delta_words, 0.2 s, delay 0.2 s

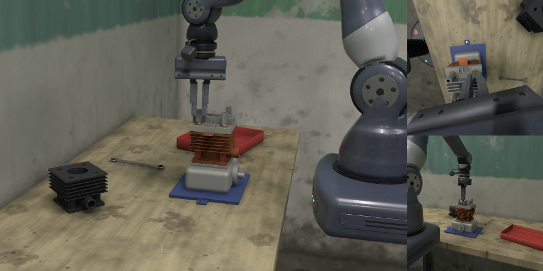R -2 285 1205, 0 100 -1, -100 0 1, 11. Base. Camera 1238, 1 27 96, 100 -3 0

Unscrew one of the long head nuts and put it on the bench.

R left 1 up 3 ccw 38 tipleft 1 close 11 B500500500
